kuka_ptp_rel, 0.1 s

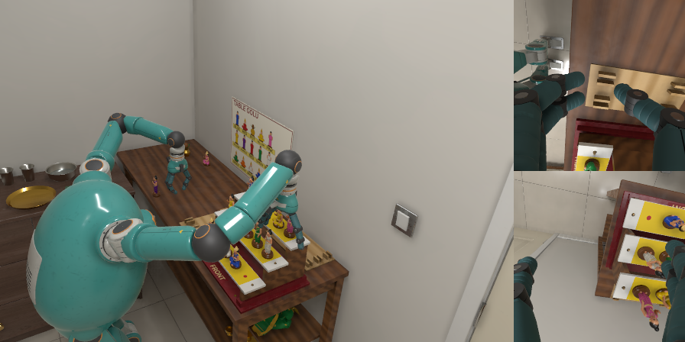R joints 125 92 -81 80 109 -115 -85, 441 -442 1205, 1 1 -100, -24 97 0, 126, tips 0 -75 145, 12 75 146, -12 74 146. L joints 109 86 -80 124 -73 86 68, 389 249 1019, 1 -1 -100, 99 11 1, 30, tips 0 24 146, 12 -23 147, -12 -23 146. Torso joints 454. Base. Camera -173 -1219 1907, 49 75 -45, 85 -53 5

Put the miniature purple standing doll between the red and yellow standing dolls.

L: PTP_REL {A1 -1.62, A2 3.46, A3 0.09, A4 -0.68, A5 -0.06, A6 -0.08, A7 -5.49}
L: GRIP(29.9)
